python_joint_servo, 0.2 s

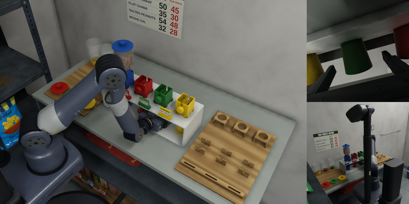R joints 40 58 106 135 61 11, 550 -229 57, 96 0 -29, -1 100 -1, 108. Torso joints 541. Base. Camera -262 -751 1053, 59 42 -69, 58 -81 1
arm.servo_j([0.694, 1.018, 1.842, 2.363, 1.072, 0.198])
arm.gripper.move(0.108)
torso.move(0.541)
base.move(0.000, 0.000, 0.000)

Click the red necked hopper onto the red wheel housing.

arm.servo_j([0.709, 1.017, 1.860, 2.353, 1.087, 0.188])
